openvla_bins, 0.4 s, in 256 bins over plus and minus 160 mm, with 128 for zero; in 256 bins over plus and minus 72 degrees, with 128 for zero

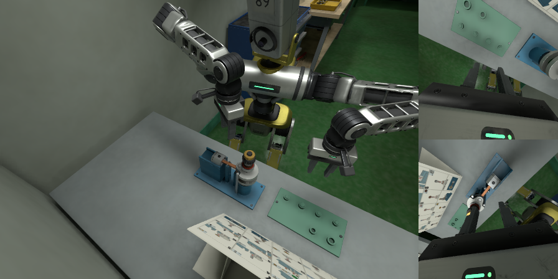R 59 -32 625, 6 67 74, -32 -69 65, 46. L 349 100 626, 6 66 75, -94 -22 26, 39. Base. Camera 764, -5 -66 -75

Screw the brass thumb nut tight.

82 101 148 128 128 128 107 128 128 128 128 128 128 89 128 128 128
